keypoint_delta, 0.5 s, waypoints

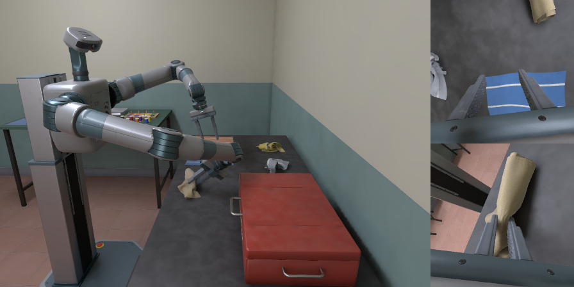R -109 591 1223, -69 66 29, 72 65 23, 19. L -31 464 1473, 26 96 -12, -96 26 4, 65. Base. Camera 625, 0 31 95, 100 1 0

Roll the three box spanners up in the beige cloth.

R497496501488488495513511503 L500500500 B500500500
